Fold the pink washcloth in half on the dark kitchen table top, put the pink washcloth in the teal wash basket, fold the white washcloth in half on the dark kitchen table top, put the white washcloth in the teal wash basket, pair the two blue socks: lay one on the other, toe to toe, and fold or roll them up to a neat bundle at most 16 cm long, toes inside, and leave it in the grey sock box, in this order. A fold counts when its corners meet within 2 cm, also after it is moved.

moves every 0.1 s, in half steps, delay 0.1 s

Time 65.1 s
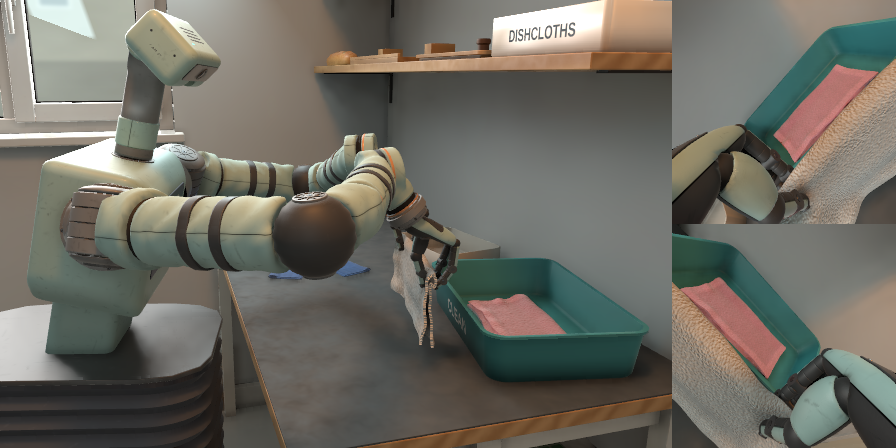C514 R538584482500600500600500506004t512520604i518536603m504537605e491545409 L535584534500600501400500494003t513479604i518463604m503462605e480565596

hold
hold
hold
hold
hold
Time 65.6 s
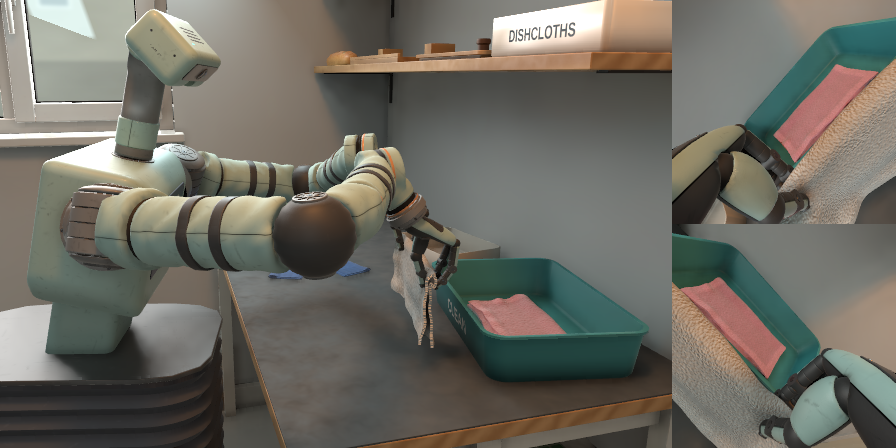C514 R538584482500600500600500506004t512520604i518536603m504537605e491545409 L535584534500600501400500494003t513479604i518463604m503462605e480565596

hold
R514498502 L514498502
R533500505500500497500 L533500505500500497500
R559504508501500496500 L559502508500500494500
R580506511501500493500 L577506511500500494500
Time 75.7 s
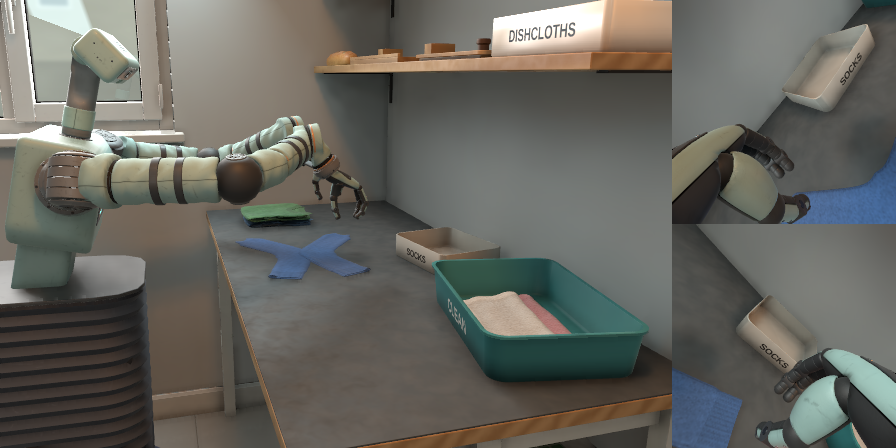C514 R506589604500600500597501524031t513518604i518561605m504563605e451553531 L494589662500600500401500484026t513479604i518441605m503439605e405568686

R508578518501504498500t500507499i500495499m500497500 L522580564500520497500i500498500
R508576518t500495500i500503500m500499500 L520578559500518497500t500505501
R505570515500502500500t500496501 L516568548500514500500
R504558511t500495501 L513558534500512500500
R502546504501502498500 L506546518
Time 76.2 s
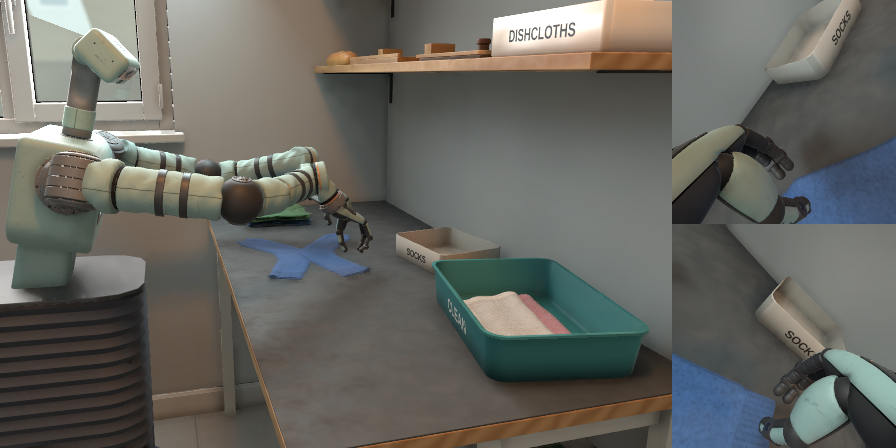C514 R509609609499600500598501522027t513521604i518559605m504560605e450563537 L500608677499600500400499500030t513482604i518439605m503439605e404574685

R498534499t500499500 L499534502
R497522497 L497522497
R497512497 L496512499501500498500
R497506497 L497504497
L497498497
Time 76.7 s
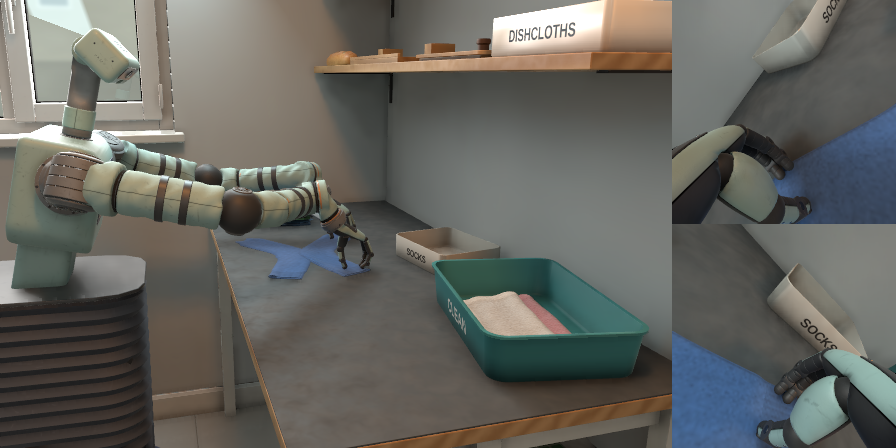C514 R509618610500600500598500521029t513518604i518561605m504560605e449568539 L501618679500600500400500503030t513482604i518439605m503439605e404577683

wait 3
Lt500501500
Rt500505500i500496500m500496500 Lt500495500i500504500m500504500
hold
Rm500495500 Li500504500m500504500
Rt500505500i500496500m500495500 Lt500496500i500505500m500504500
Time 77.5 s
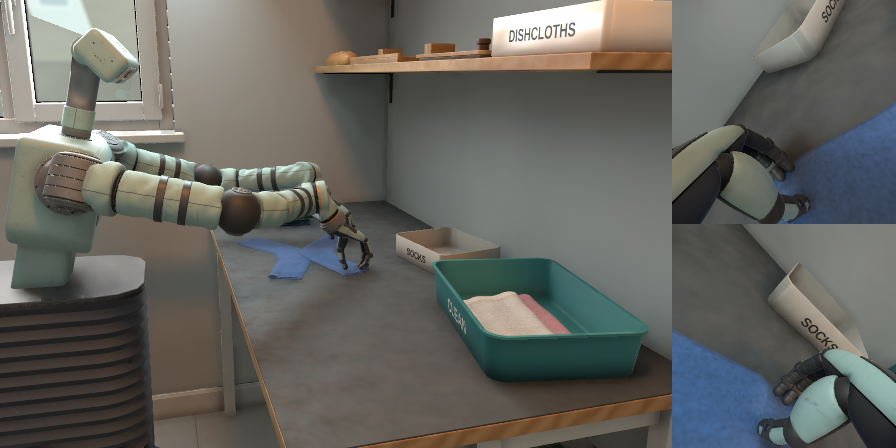C514 R509618610500600500598500521024t513521605i518557605m504557605e449568539 L501618679500600500400500503023t513478604i518443605m503443605e404577683

Rt500505499m500495500 Lt500496500m500504500
Rt500506499i500496500m500495500 Lt500496500i500505500m500504500
Ri500496500m500495500 Lt500496500i500505500m500504500
Rt500504500i500496500m500495500 Lt500495500i500505500m500504500
Rt500503500i500496500m500495500 Lt500495500i500505500m500505500
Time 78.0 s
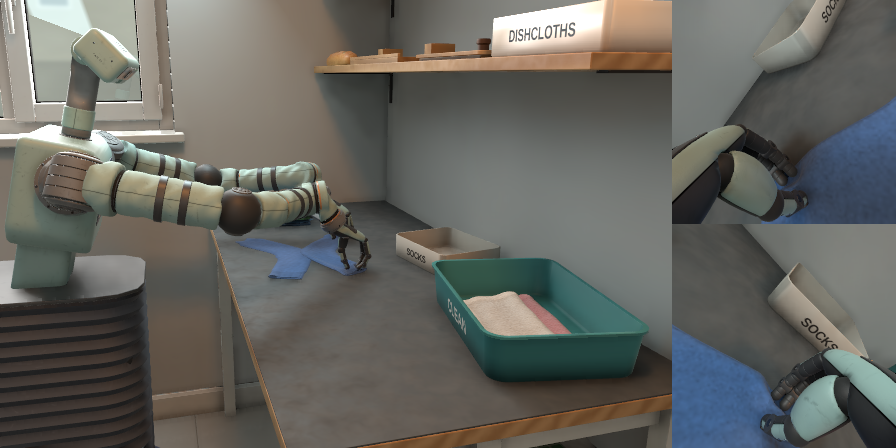C514 R509618610500600500598500521013t513525604i518552605m504550605e449568539 L501618679500600500400500503013t513475605i518449605m503448605e404577683

Rt500504500i500496500 Lt500494500i500504500m500505500
Rt500505500i500496500 Lt500493498i500504499m500501500
Rt500505500 Lt502481493i499512495m500505497
Rt500505498i500497499m500498499 Lt503474488i499517492m501508496
Rt501517494i499490496m500494498 Lt502480491i499513494m501507497
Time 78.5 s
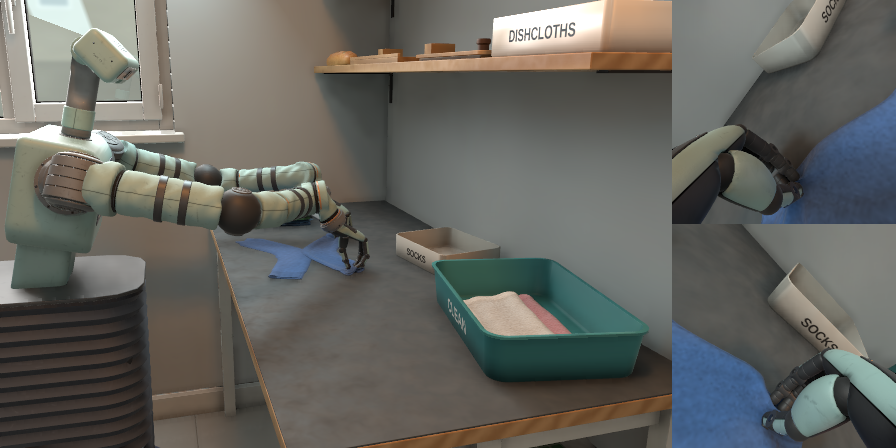C514 R509618610500600500598500521006t513529605i518547605m504547605e449568539 L501618679500600500400500503000t513467603i517455604m504455603e404577683

Rt503525489i499485493m500491496 Lt502482492i500512495m500504499
Rt502520492i499488495 Lt502483493m500502499
Rt502518492i499489495m500494497 Lt502485494i501510496m500502499
Rt502516494i499489496m501495498 Lt501487496i500509497m500501500
Rt502513495i500490497 Lt501490496i499508497
R497494497t502511496i501492497m501496499 L497494497t501492497i499507498m500501500
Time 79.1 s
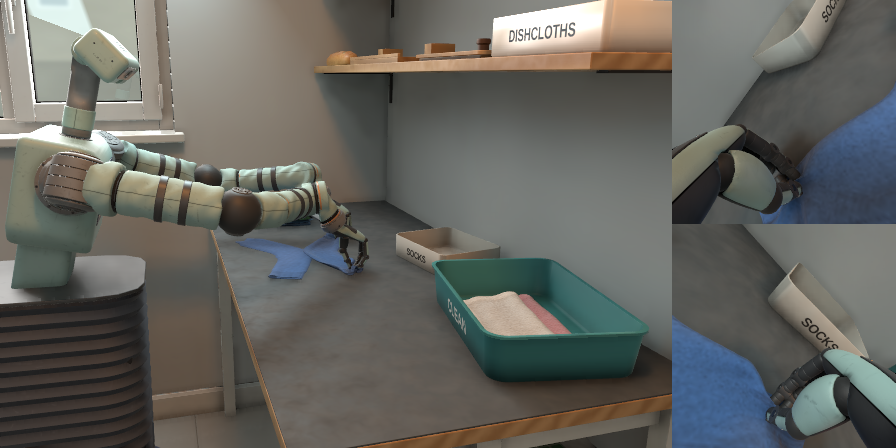C514 R509618610500600500598500521000t513532604i517545605m504544604e449568539 L501618679500600500400500503000t513466604i518455605m504455604e404577683

R496484499t501509497i500494498m500497499 L494484498t501493498i499506498m500501500
R493470499t501507498i500495498 L491468498t501495498i499505498m500500501
R489448501t500505499i500497499m500498500e506472500 L489448498t500496499i499504499
R486430504t500503499i500498499m500499500 L484430497500498500500t500497499i499503499
R482418503 L481418497500494500500t500498500m500499500
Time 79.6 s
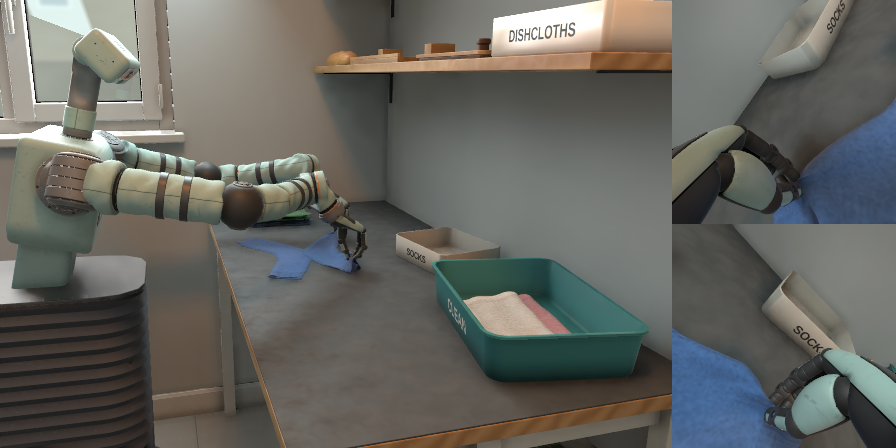C514 R508608610500600500598500521000t513532604i518545605m504544605e450562538 L499608679500600500400500502000t512467604i518455605m504454605e403574687

R479412503500498500500t500502500i500499500 L480414496500490500500t501498500i500502500
R478408505t500501500 L475410495500488500500t501499500
R476408506500498500500 L475406495500488500500
R475408508 L475406495499486502500m500501500
R478416505499498502500 L477414496499486502500
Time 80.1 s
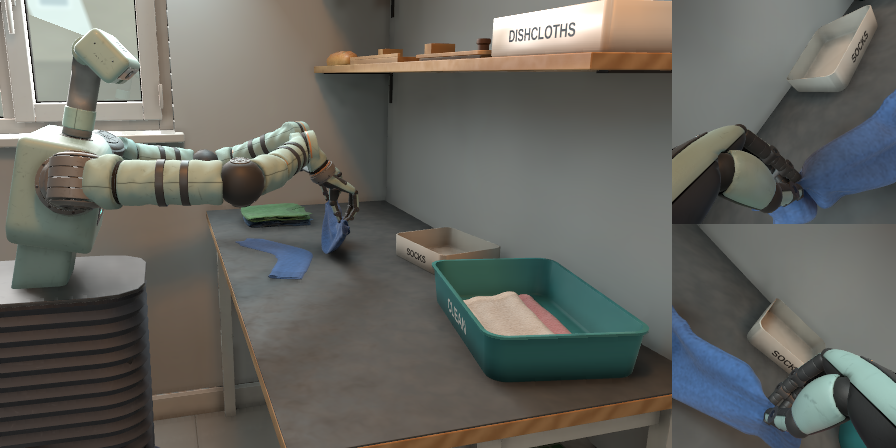C514 R502586612501600500597499522001t513531605i518545605m504544605e451553537 L494586678501600500400501492001t512468605i518456606m504453605e402567691

R485436503 L483436496500492500500i500501499
R489460501 L487460497502496501500
R494482500t500501500 L494482498
R498494499 L498494499500498500500t500499500
hold
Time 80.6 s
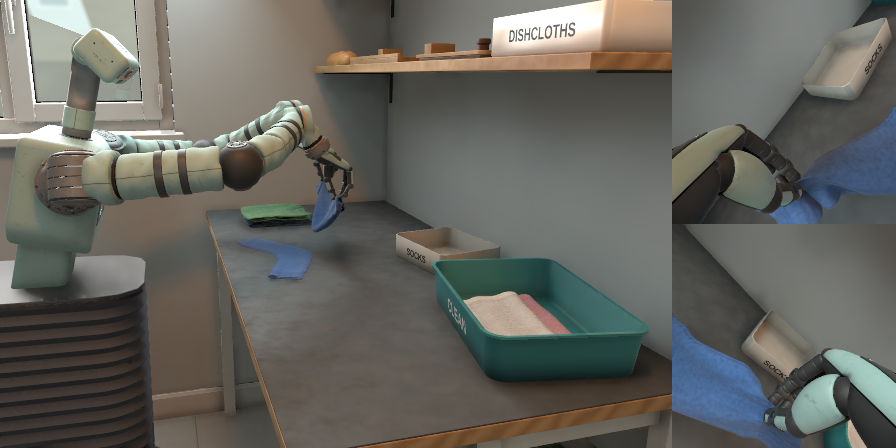C514 R500575613500600500597500523001t513531605i518545605m504544605e451545538 L491575678500600500401500486000t513468604i518455605m504454605e402560692

hold
hold
Li500501500
hold
hold
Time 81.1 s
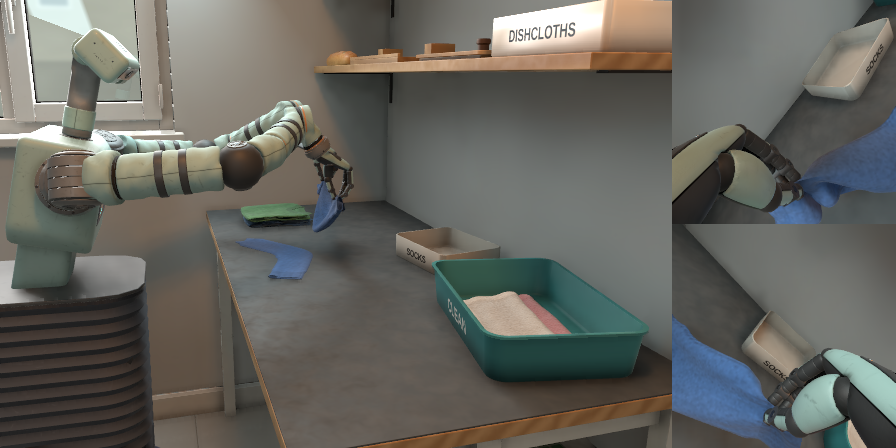C514 R500575613500600500597500523001t513531605i518545605m504544605e451545538 L491575678500600500401500486001t512468605i518455606m504454605e402560692

L497496497
Le501494498
hold
hold
hold
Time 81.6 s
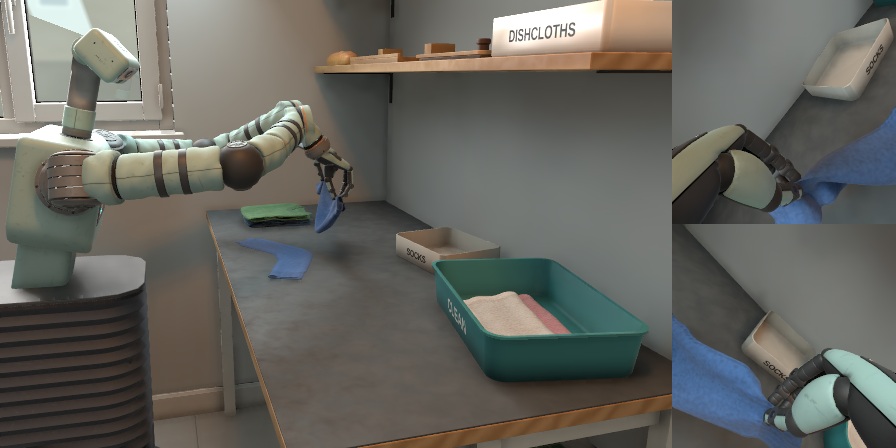C514 R500575613500600500597500523001t513531605i518545605m504544605e451545538 L491575678500600500401500486001t512468605i518455606m504454605e402559693

hold
hold
hold
hold
hold
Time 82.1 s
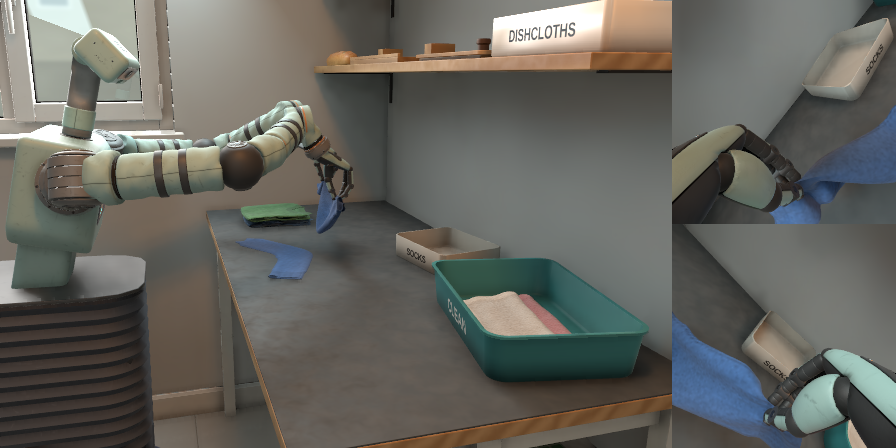C514 R500575613500600500597500523001t513531605i518545605m504544605e451545538 L491575678500600500401500486001t512468605i518455606m504454605e402559693

hold
hold
hold
hold
R496496499501498498500 L487496497501494498500
R492496501 L474496496501488498500
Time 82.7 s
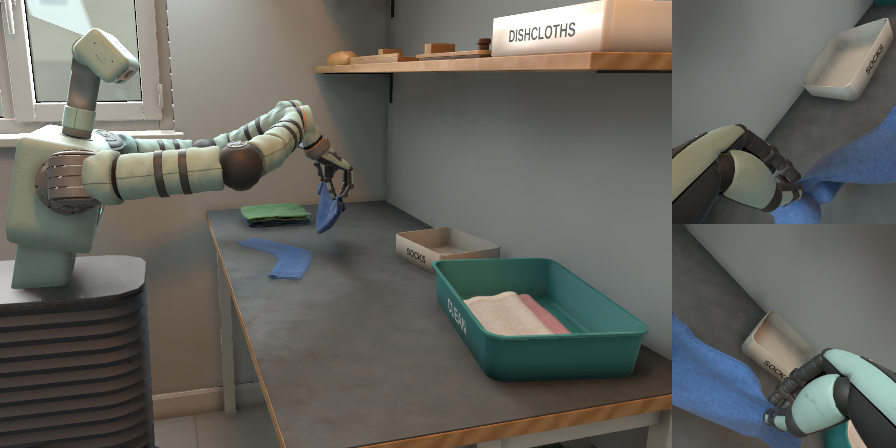C514 R500575613500600500597500523001t513531605i518545605m504544605e451545538 L491575678500600500401500485001t512468605i518455606m504454605e401560694

R487496502501498496500 L458496493500480497500
R486498504501496496500 L444498492501472496500
R485498505501494496500 L440498490501468496500
R486502504501496496500 L444502492501470496500
R489514501501496496500 L457512492501478498500
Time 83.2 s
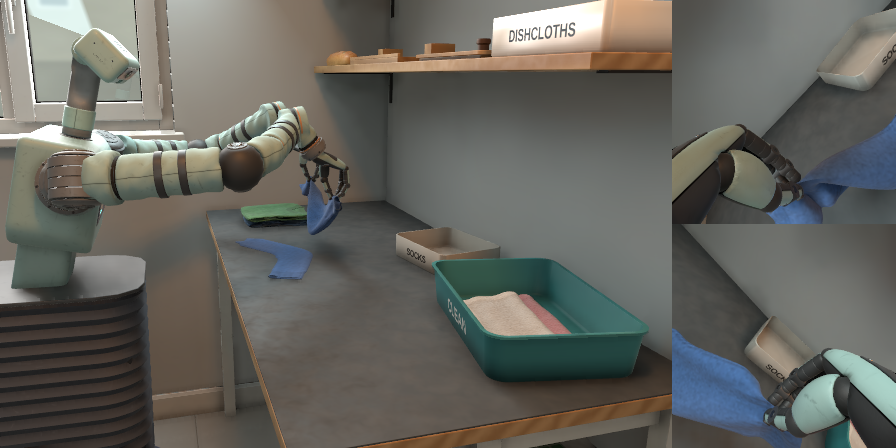C514 R497575614504600501596496527001t513531605i518545605m504544605e451546536 L478575676504600502407505462001t512468605i518455606m504454605e393561701

R493526499 L471526494501486498500
R497536500503500497500 L487536497501492498500
R496544499e501522496 L494544498501498498500
R485546493501500496500 L485544493
R472544487 L472544487501500496500
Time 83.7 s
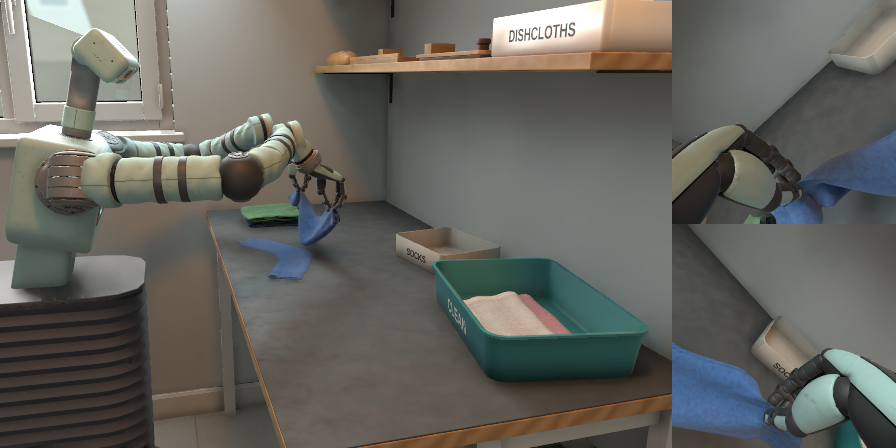C514 R496583615506600502596493528001t513531605i518545605m504544605e451550535 L473583676506600503412507454001t512468605i518455606m504454605e390565703

R454540479501500496500 L454542479502500494500
R441542473502500494500 L440542475504500495500
R438546473502500491500 L438546473504500493500
R441550473502500491500 L441550473504500493500
R446552477502500494500 L444550476502500494500
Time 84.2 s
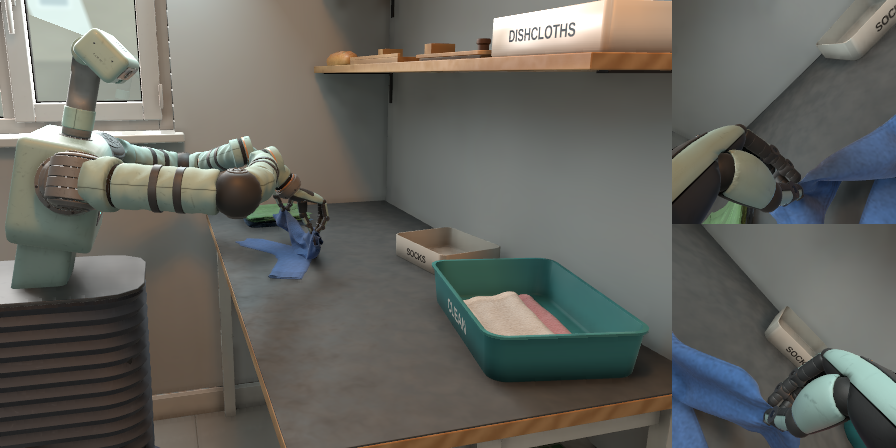C514 R482598609514599504595486528001t513531605i518545605m504544605e451559524 L460598670513599506412514454001t512468605i518455606m504454605e379574708

R450550478502500494500 L447550476504500495500
R456540481502500494500 L451542477504500495500
R460534482501500496500 L453534478
R462530483500500497500 L453530478501500498500
R465528486 L456528481501500498500
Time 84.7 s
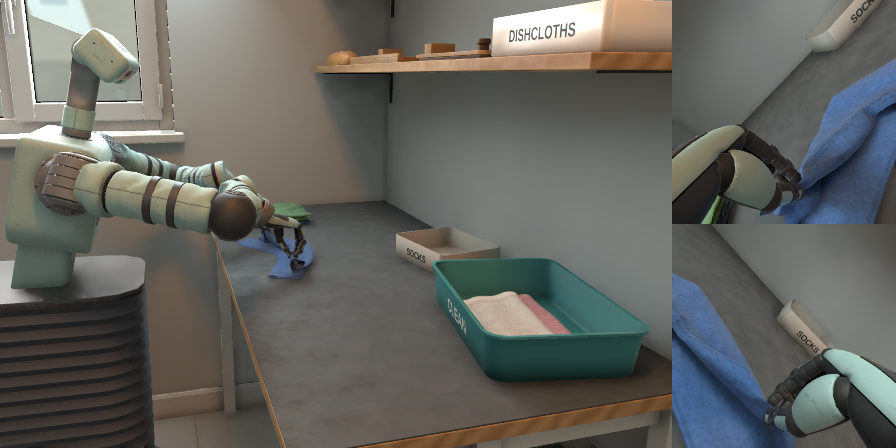C514 R471610604519598506594480527001t513531605i518545605m504544605e449566520 L447610665517598509413519455001t512468605i518455606m504454605e373580709

R474520488 L468520485501500498500
R484512491498500499500 L478512489
R490506497 L487504494500500500500
R496500499
hold
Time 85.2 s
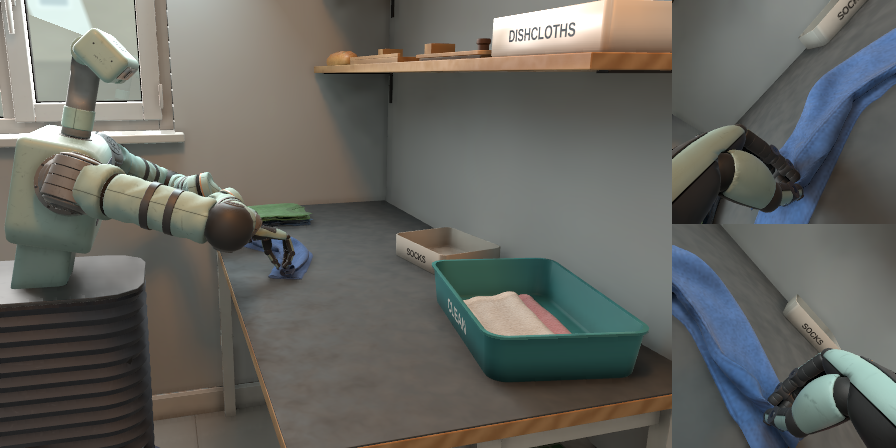C514 R465615602520598506594479528001t513531605i518545605m504544605e448571519 L440615661518598510413521455001t512468605i518455606m504454605e369585708

hold
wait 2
L500498497
R500498497501500498500 L501498498
hold
hold
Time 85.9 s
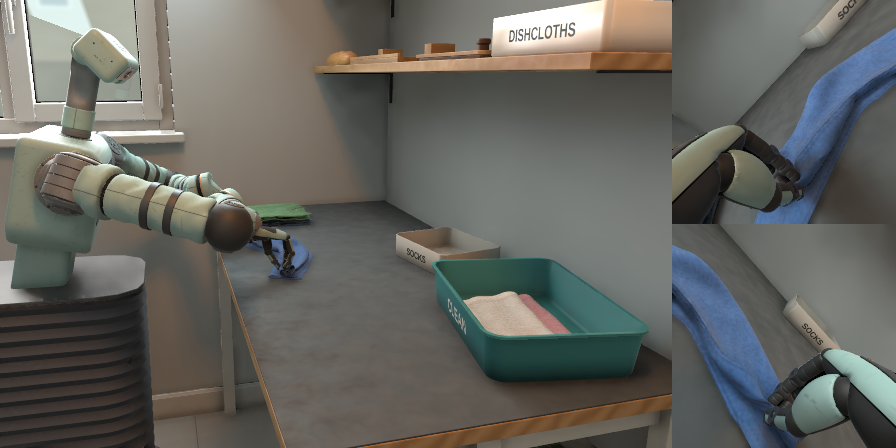C514 R466615601520598506594479528001t513531605i518545605m504544605e448571519 L440615661518598510413521455001t512468605i518455606m504454605e369585708

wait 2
Rt500499500i500501501m500501501 Lt500501500i500499500m500498500
Rt500490501i500511502m500512502 Lt500510501i500489501m500489501
Rt500479500i500521501m500524501 Lt500522501i500479501m500478501
Rt500476499i500523499m500524499 Lt500525500i500478500m500477500
Ri500519499 Li500480499m500485499
Ri500511499m500510499 Lm500491499
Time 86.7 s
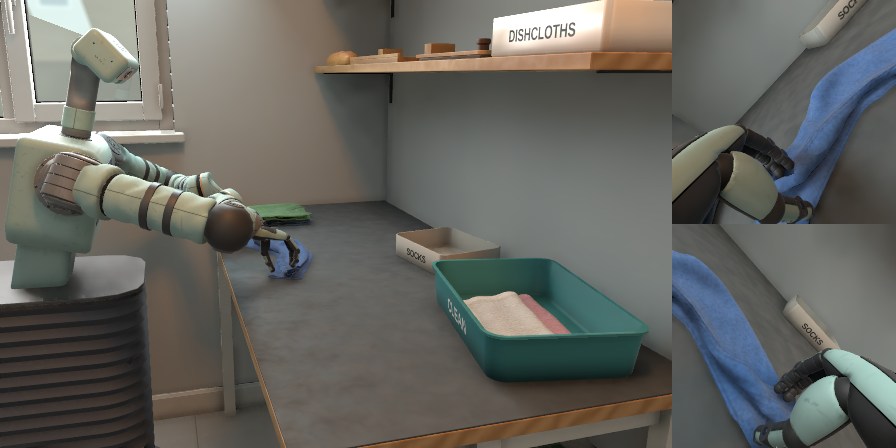C514 R466615601520598506594479528042t513511605i518566606m503566606e448571519 L440615661518598510413521455042t512488606i518435606m504433606e369585708

Rt500496500
Lm500497500
hold
Rm500501500
R498496499
L498494499
R498494499
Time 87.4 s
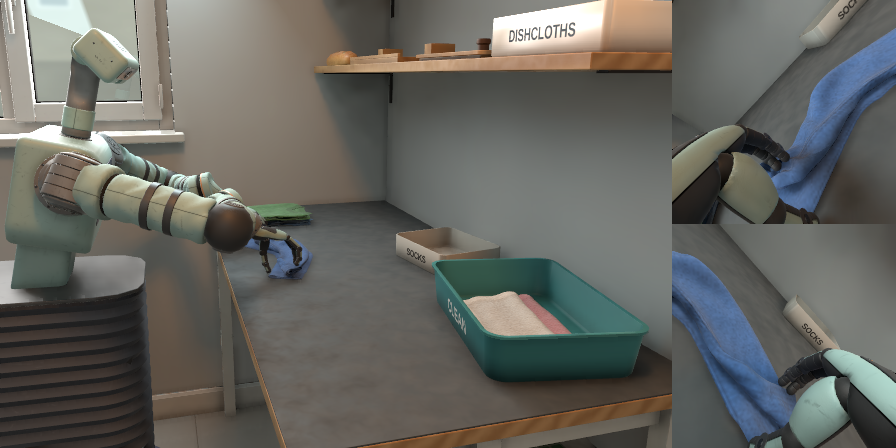C514 R466615601520598506594479528056t513505605i518573606m503573605e448571519 L440615661518598510413521455056t512495605i518426605m504427605e369585708

L498494499
R497494500 L497494497
hold
R498490499e502488501 L498490499
R498478499 L498478499
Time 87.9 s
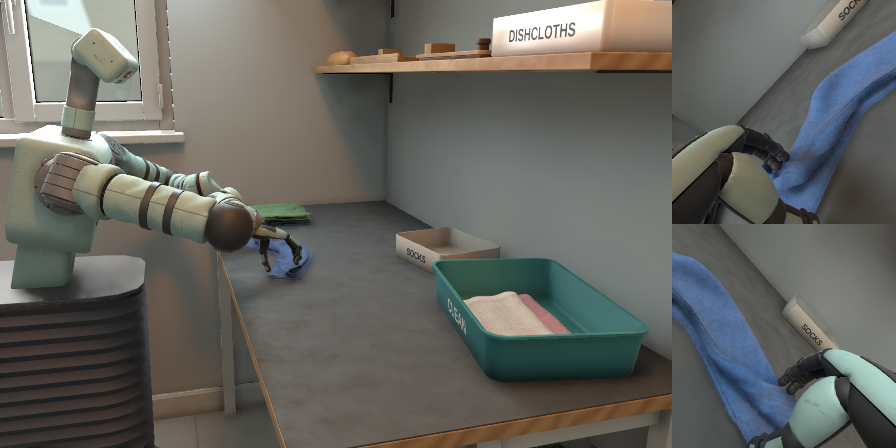C514 R466615602520598506594479528056t513505605i518573606m503574605e448570519 L440614661518598510413521455056t512495605i518426605m504427605e370585708

R498462499 L498462499
R498446499 L498446499
R496440505499496502500 L495438503
R493448515499488502500 L490446515
R489462528499478502500 L482456530499500502500
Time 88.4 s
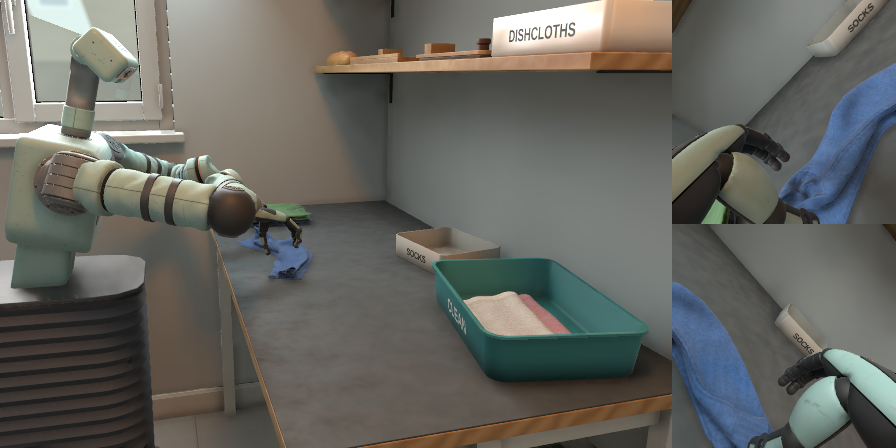C514 R465603603520598506593480530056t513505605i518573606m503574605e449563519 L439602662518598510413521455056t512495605i518426605m504426605e372579710

R486476538496470502500 L475468542499500504500
R485484545496466502500 L471476549499500504500
R485488545496466502500 L471480552497500503500
R485490545496466502500 L471480552499500504500
R482490545497464503500 L473478550499498504500
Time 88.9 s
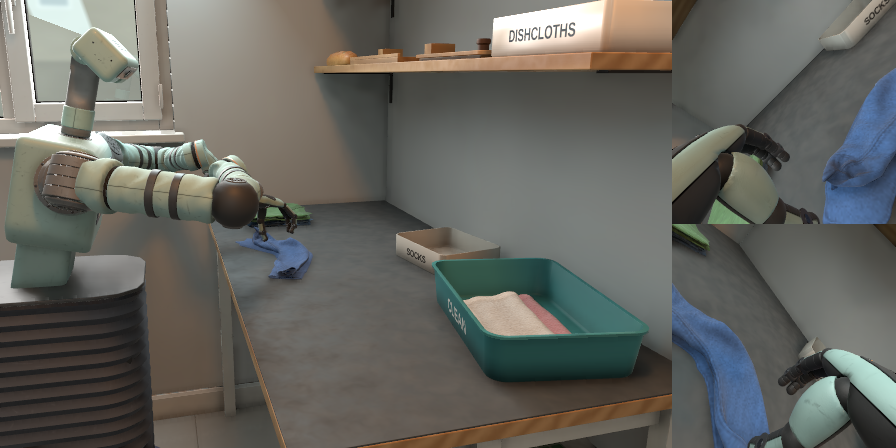C514 R462598614516599507581483557056t513505605i518573606m503574605e450560523 L433595675515599508412517455056t512495605i518426605m504426605e359568717

R483488544497464503500 L473478550499498504500
R485488545496464502500 L471478552499500504500
R485490545496464502500 L471478552496500505500
R485490545499464502500 L470478553
R485490539499468502500 L472480547499500504500e445406482
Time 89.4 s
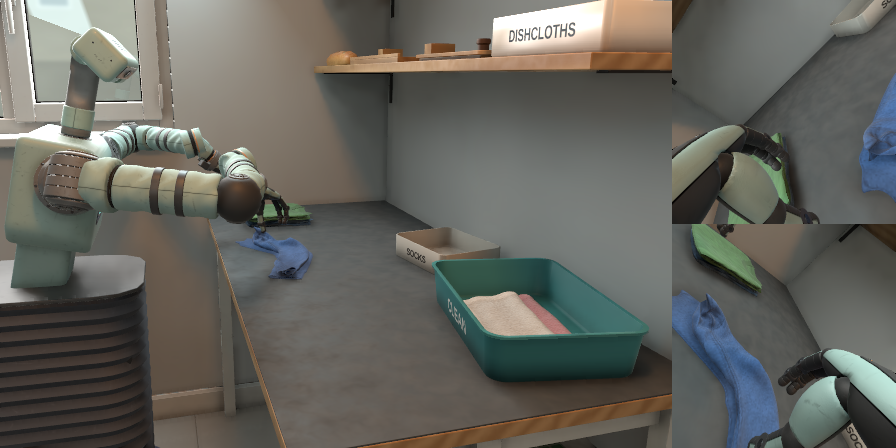C514 R457596629510599508554488583056t513505605i518573606m503574605e451560532 L424590692511599505412512454056t512495605i518426605m504426605e336544719

R488490529499476502500 L480482533e464456487
R492492525499480502500e502492523 L483486525499500502500e472530502
R492492525499480502500 L481488528499500502500
R487490534496474502500 L477484539500500503500
R485488539496468502500 L472478545499500504500
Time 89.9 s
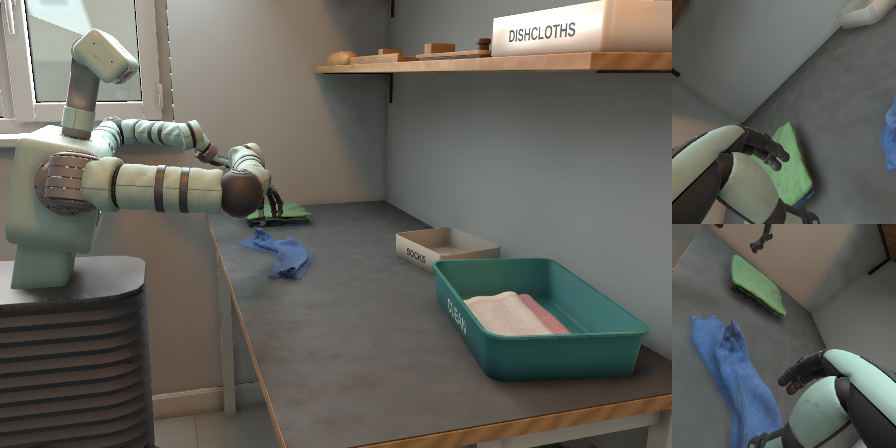C514 R455594637507599507536491593056t513505605i518573606m503574605e451558537 L420587700508600504411509454056t512495605i518426605m504426605e328546718

R483490544496466502500 L470478548
R483490544497466503500 L471480549499500504500
R485488545497464503500 L471478549499500504500
R486490544496464502500 L471478549499498504500
R485490545496464502500 L473478550499498504500
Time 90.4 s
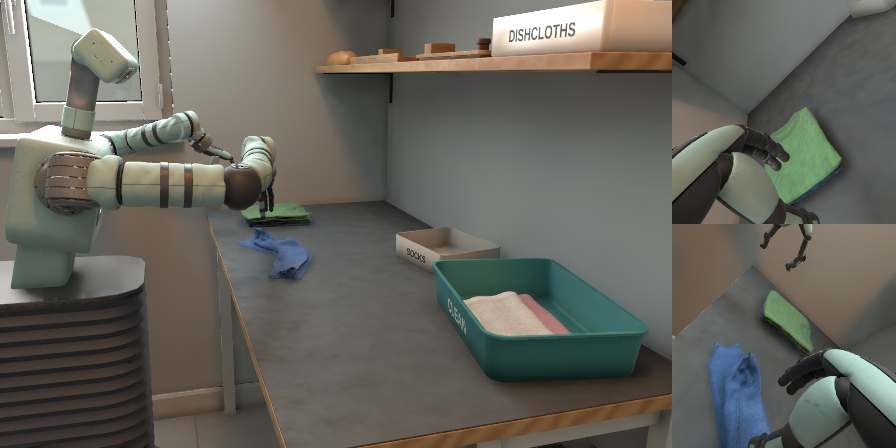C514 R450592651502600504501496600056t513505605i518573606m503574605e448558553 L412581715505600502411505454056t512495605i518426605m504426605e318560717

R485488545497466500500 L473478550499500504500
R483488544497466500500 L471478549499500504500
R485490542496466502500 L472480547499500504500
R487490534497472500500 L476482537
R489492522500480500500 L483486525500500503500
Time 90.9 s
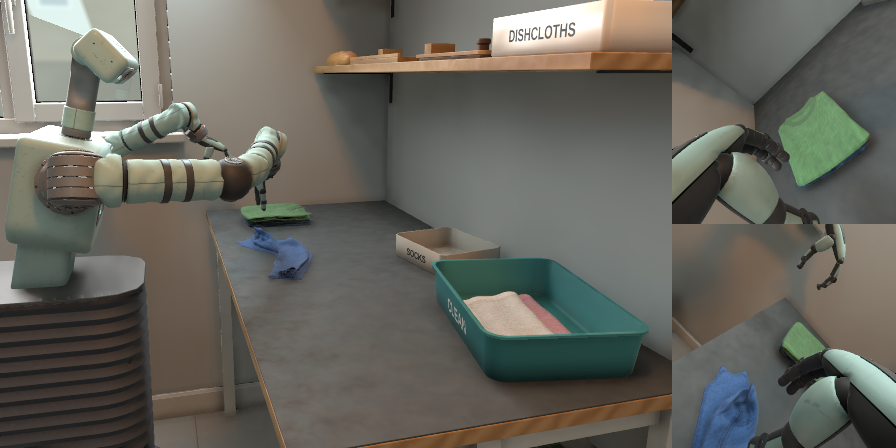C514 R447590662500600500472500596056t513505605i518573606m503574605e442557568 L405577728501600500411501454056t512495605i518426605m504426605e316562716

R494494510500490500500 L491490511
L497494500
hold
hold
hold
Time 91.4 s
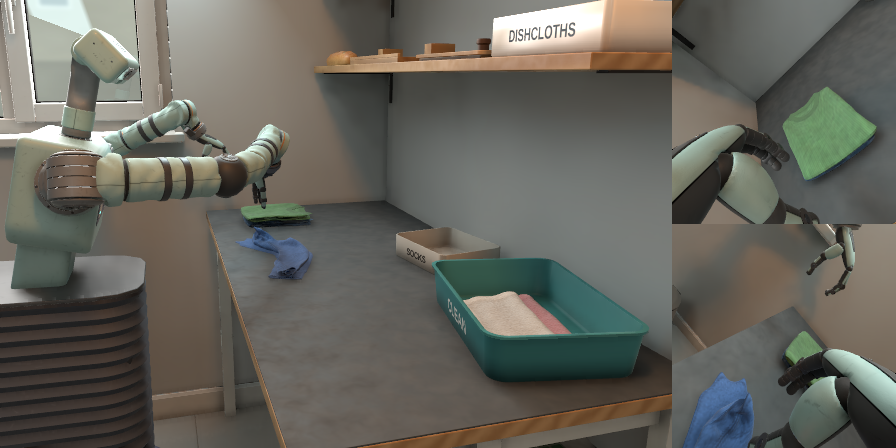C514 R446590665500600500465500594056t513505605i518573606m503574605e438556574 L403576731500600500411500454056t512495605i518426605m504426605e315562716

hold
hold
R497496495
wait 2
R493512502500494500500
R486532507500490500500
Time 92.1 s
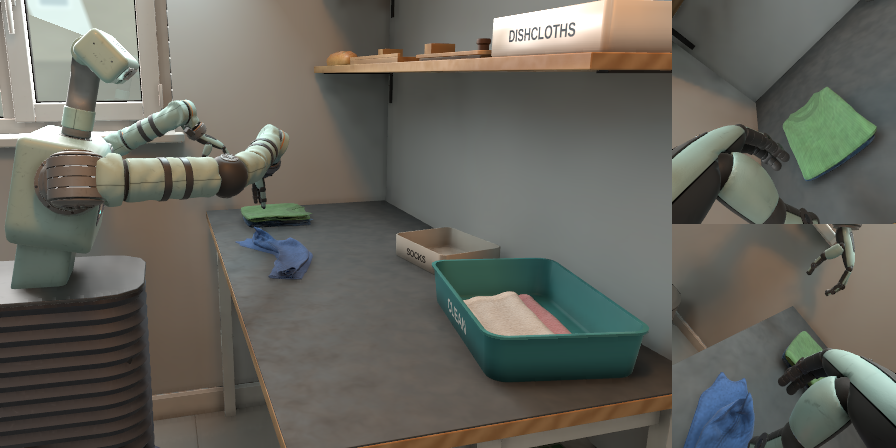C514 R445591665500600500463500593056t513505605i518573606m503574605e438557574 L403576731500600500411500454056t512495605i518426605m504426605e315562716

R481554513500484500500
R476570519500478500500
R479572516500482500500e465522538
R485566508500488500500e469512526
R492554501e479510519
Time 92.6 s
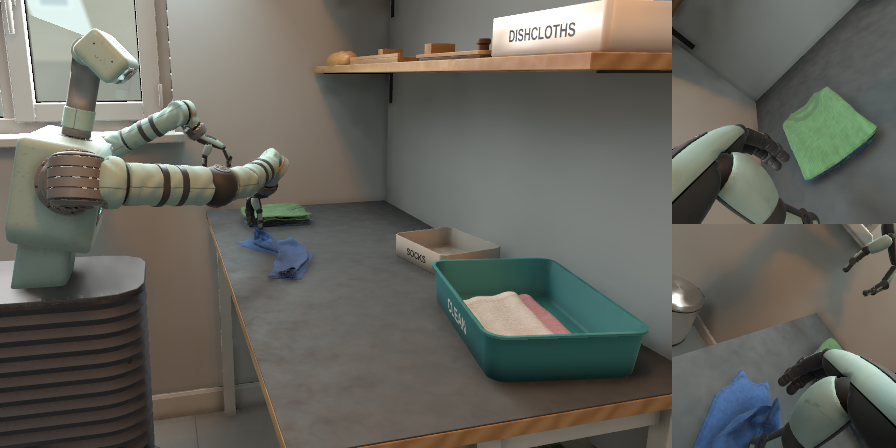C514 R441609670499600500450500586056t513505605i518573606m503574605e431564582 L403576731500600500411500454056t512495605i518426605m504426605e315562716

R495546496e485512511
R498534496501500498500e488510511
R498522496e489506509
R498508496e492504506
hold
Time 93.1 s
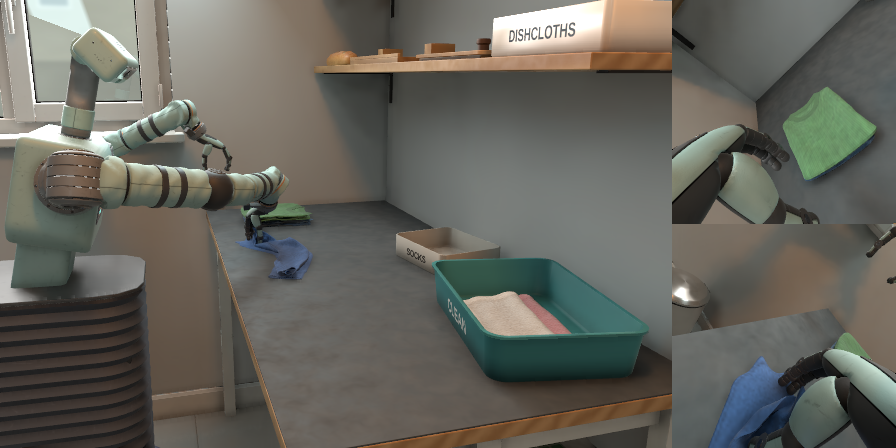C514 R441618670500600500449500586056t513505605i518573606m503574605e429565583 L403576731500600500411500454056t512495605i518426605m504426605e315562716

hold
hold
hold
Rt500503500i500498500m500497500
Rt500505500i500497500m500495500
Rm500495500
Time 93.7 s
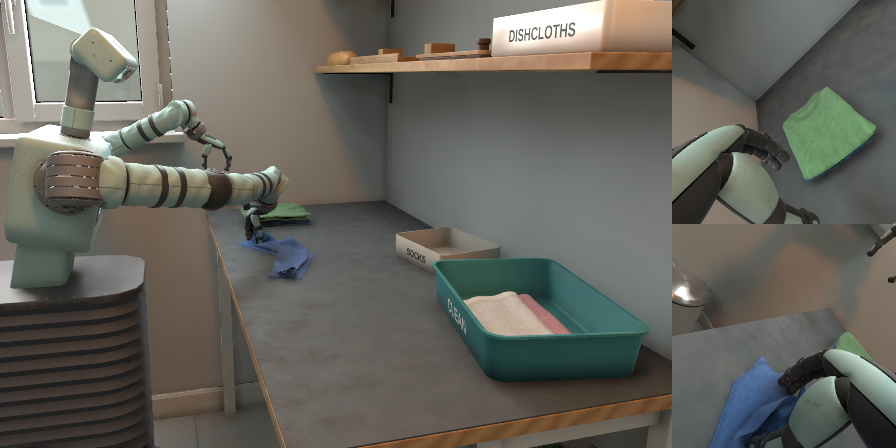C514 R441618670500600500449500586055t513505604i518573606m503573605e428565584 L403576731500600500411500454056t512495605i518426605m504426605e315562716

Rt500505500i500497500m500495500
Rt500505500i500496500m500495500
Rm500495500
Rt500505500i500496500m500495500
Ri500495500m500494500
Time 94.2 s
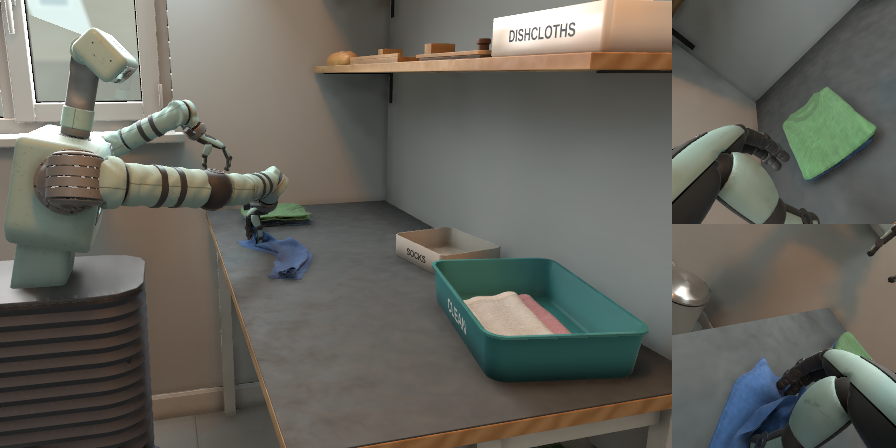C514 R441618669500600500449501586047t513506604i518567606m504565606e428565584 L403576731500600500411500454056t512495605i518426605m504426605e315562716

Rt500506500i500494500m500495500
Rt500501500i500494500m500494500
Ri500493500m500494500
Ri500493500m500494500
Ri500493499m500494499
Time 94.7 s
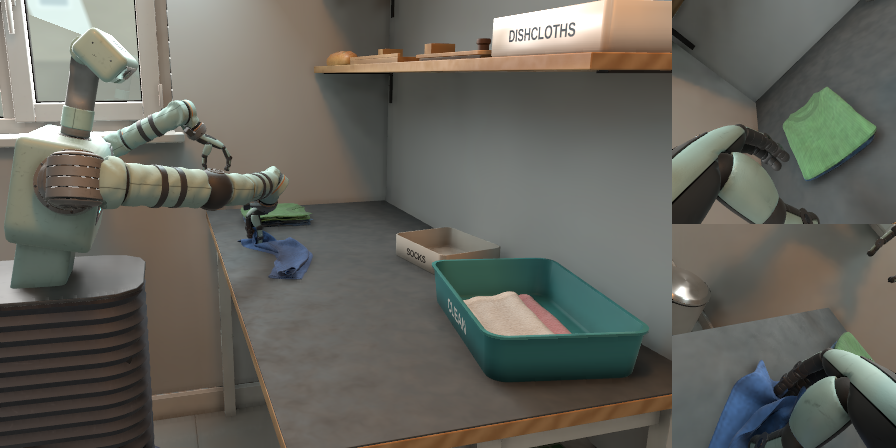C514 R441618670500600500449500586040t513505604i518559606m504557606e428565584 L403576731500600500411500454056t512495605i518426605m504426605e315562716

Ri500493499m500494499
Ri500494500m500495500
Rm500496500
Ri500495500m500496500
Ri500494500m500495500
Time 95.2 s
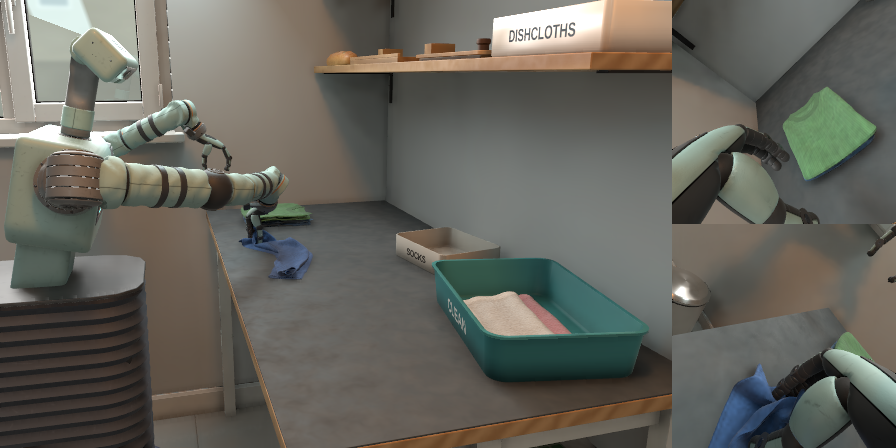C514 R441618670500600500449500586032t513505604i518551606m504550605e428565584 L403576731500600500411500454056t512495605i518426605m504426605e315562716

Ri500494500m500495500
Ri500494500m500495500
Ri500493499m500495500
Ri500493498m500495500
Rm500495500
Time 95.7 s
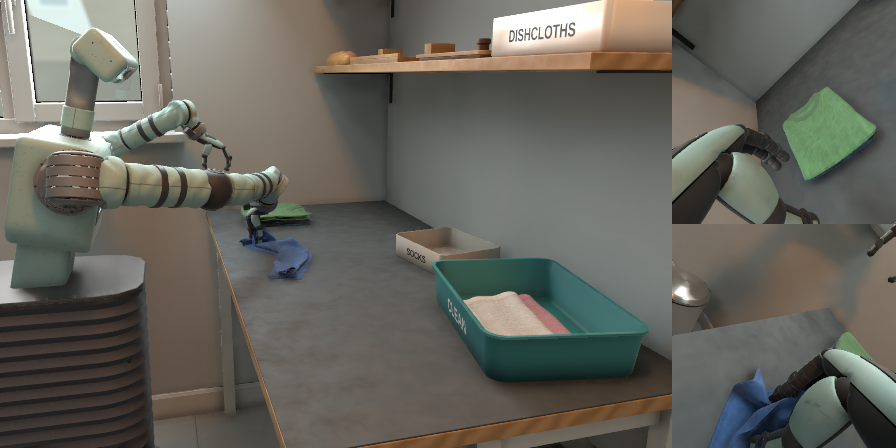C514 R441618670500600500449500586024t513505604i518542605m504542606e428565584 L403576731500600500411500454056t512495605i518426605m504426605e315562716

Rt500513499i499495498m500498498
Rt501527496i498489495m500495496
Rt502538491i497483490m501492494
Rt503536489i497483489m501490495
Rt503530490i497486491m501491497
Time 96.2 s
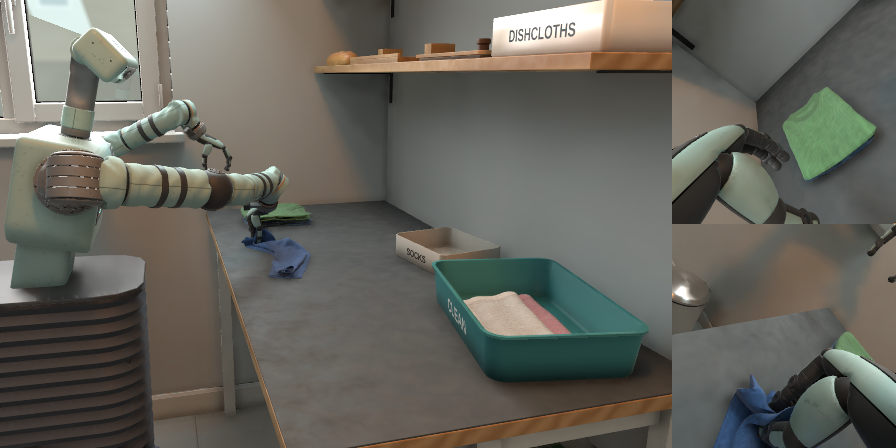C514 R441618669500600500449500586002t513519604i517533602m504535602e429565584 L404576731500600500411500454056t512495605i518426605m504426605e315562716

Rt503530489
Rt503532488
hold
Rt503533487m501493495
R499490492502504501500
R506480484502508501500
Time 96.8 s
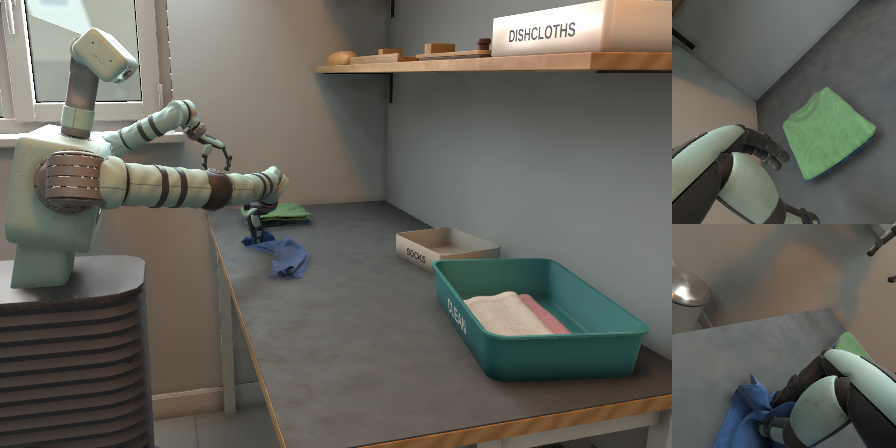C514 R441617669500600500450500587001t514520604i517534603m504534603e430565582 L403576731500600500411500454056t512495605i518426605m504426605e315562716

R515464471504514501500e546482453
R524450457506520502500e557474433
R531452445507524504500e555476421
R535460441510530503500e549478415
R538466438510532503500
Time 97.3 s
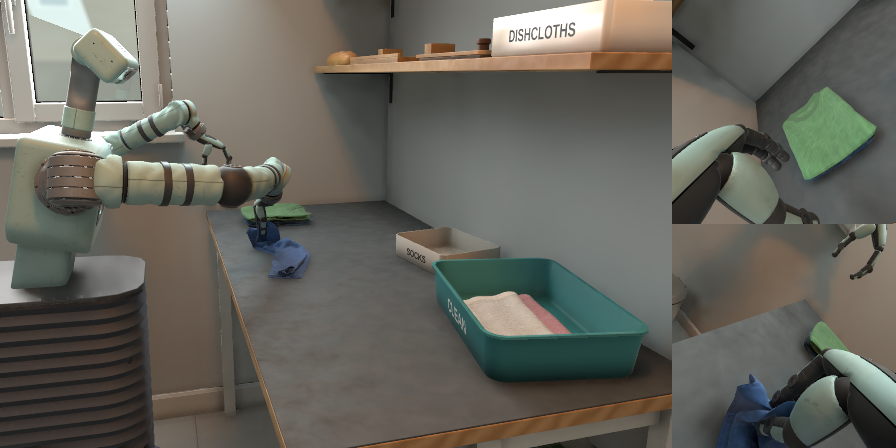C514 R448607658499600506469494595001t513521604i517535603m504535604e444559562 L404576731500600500411500454056t512495605i518426605m504426605e315562716

R540472435510532503500
R540482435510532503500
R539494433509534502500
R539502433510534501500
R538506435510532501500
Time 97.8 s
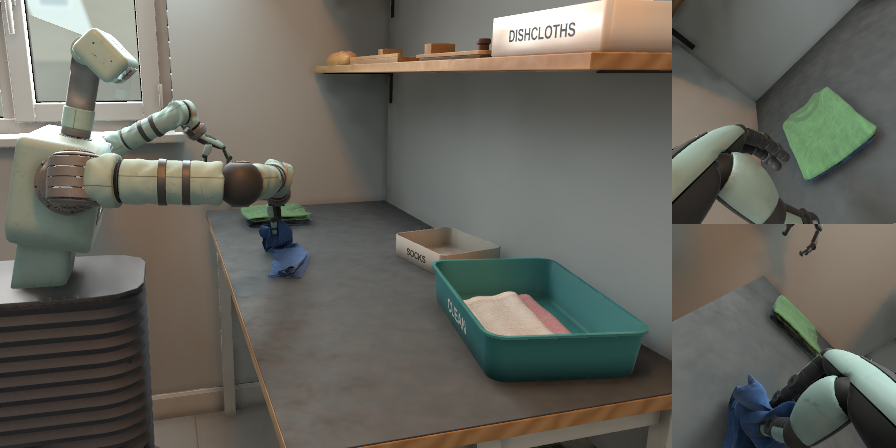C514 R460604641501599516501484599001t512521604i517535603m504535604e451554539 L403576731500600500411500454056t512495605i518426605m504426605e315562716

R536510439508530499500e502492439
R534516442508530499500i497484490
R530520447508528499500
R528524453506524500500
R521522463504518498500
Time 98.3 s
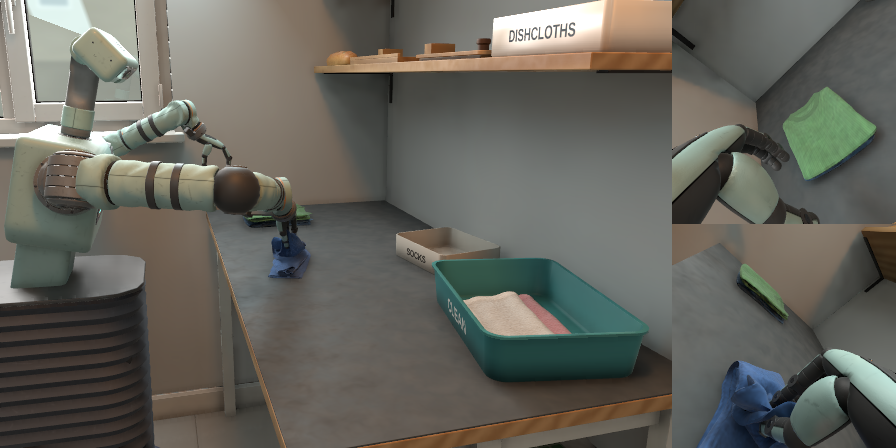C514 R469609627506597523525476594001t512521604i517535603m503536604e451555525 L403576731500600500411500454056t512495605i518426605m504426605e315562715

R514514475504512498500
R506506487501506498500
hold
R500498497500502500500
hold
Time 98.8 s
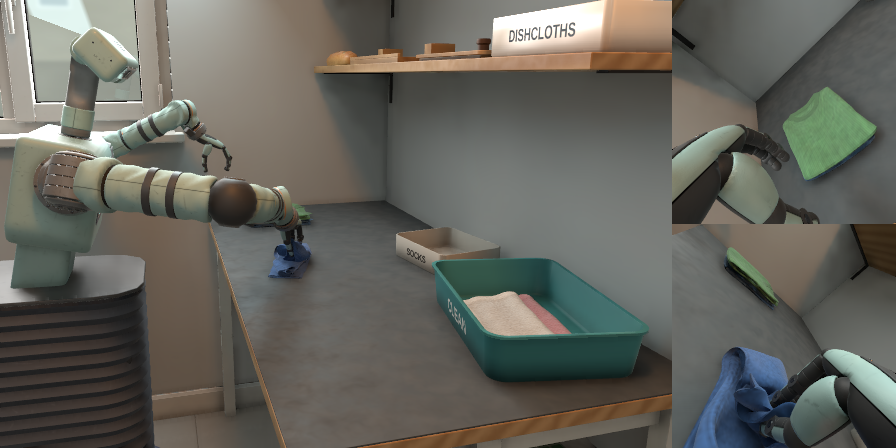C514 R472612623509597524532474591001t512521604i517535603m503536604e450559520 L403576731500600500411500454056t512495605i518426605m504426605e315562715

hold
Rt504531488
Rt504528490i498489493m501496497
Rt502513497i500508501m500512501
Rt501494501i501528504m500524502
Rt501487501i501530502m500525501
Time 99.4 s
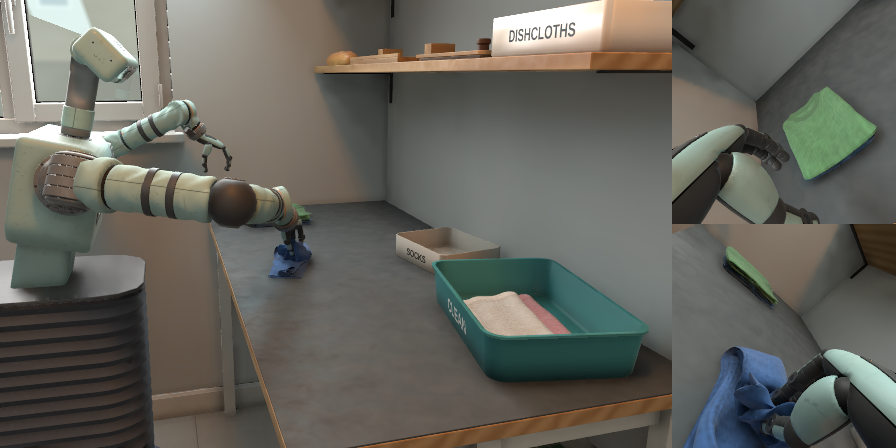C514 R472612623509597524532474591004t512524603i518540604m502542605e450560520 L403576731500600500411500454056t512495605i518426605m504426605e315562715

R497496497t500483501i500526500m501519500
Rt500491500i500513499m501513499
Ri499505500m501507500
hold
Ri500499500
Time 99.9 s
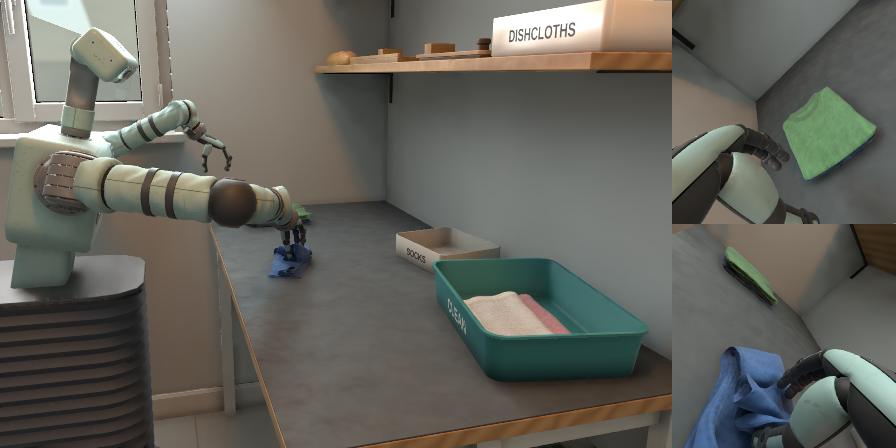C514 R472612623509597524532474591045t513510604i518568605m504568605e450559519 L403576731500600500411500454056t512495605i518426605m504426605e315562715

hold
hold
R498496499
hold
R498494499
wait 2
R498492496
R498488496
